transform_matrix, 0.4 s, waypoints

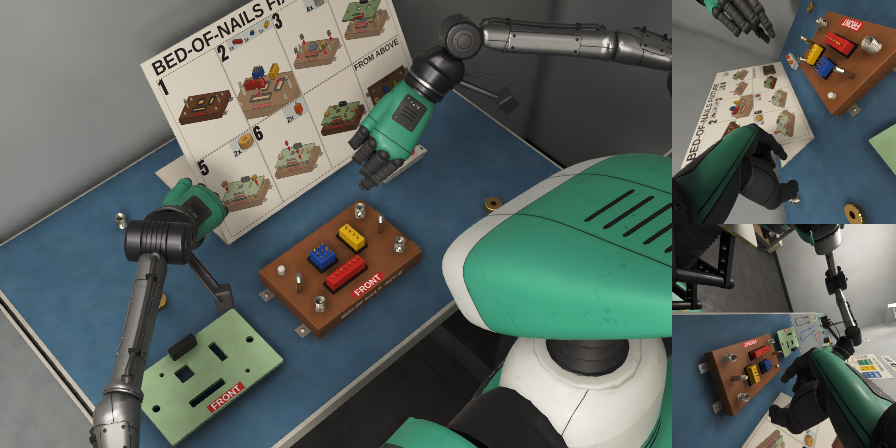R 463 -159 142, 41 19 -89, -35 94 4, 21, tips 15 22 124, 15 73 125, 6 43 74, -10 40 66, -21 39 59. L 598 75 101, 52 3 -85, -9 100 -2, 19, tips 15 -23 124, 15 -71 125, 7 -43 74, -10 -40 66, -22 -39 59. Camera -102 498 1156, 42 -43 -80, -73 -68 -1
right matrix: -0.842 -0.350 0.410 0.463 -0.295 0.936 0.193 -0.159 -0.451 0.042 -0.891 0.142; gripper: 0.021; thumb: 0.015 0.022 0.124; index: 0.015 0.073 0.125; middle: 0.006 0.043 0.074; ring: -0.010 0.040 0.066; little: -0.021 0.039 0.059
left matrix: -0.847 -0.090 0.524 0.598 -0.088 0.996 0.030 0.075 -0.524 -0.021 -0.851 0.101; gripper: 0.019; thumb: 0.015 -0.023 0.124; index: 0.015 -0.071 0.125; middle: 0.007 -0.043 0.074; ring: -0.010 -0.040 0.066; little: -0.022 -0.039 0.059

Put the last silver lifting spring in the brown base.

right matrix: -0.842 -0.351 0.410 0.463 -0.295 0.936 0.194 -0.159 -0.451 0.042 -0.891 0.141; index: 0.015 0.072 0.125; ring: -0.010 0.041 0.065
left matrix: -0.779 -0.319 0.540 0.739 -0.276 0.947 0.163 0.092 -0.563 -0.022 -0.826 0.064; little: -0.021 -0.039 0.059
